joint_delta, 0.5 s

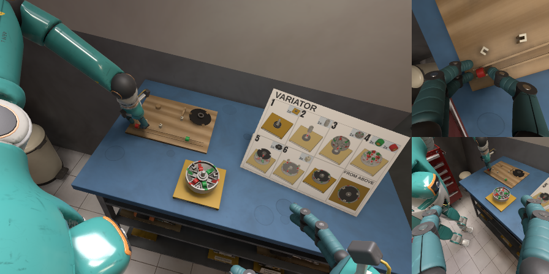R joints 64 52 -16 99 125 -90 50, 403 -97 330, -25 83 -50, 97 25 -5, 126, tips 0 -75 146, 12 74 147, -12 74 147. L joints 70 109 -91 128 -116 60 -14, 318 493 40, 17 28 -95, 48 -86 -17, 23, tips 0 21 145, 12 -20 147, -12 -19 147. Torso joints 480. Base. Camera 217 -133 687, 37 55 -75, 90 -41 14

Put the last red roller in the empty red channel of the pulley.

L494495497498491495507483t500491500i500509500m500510500
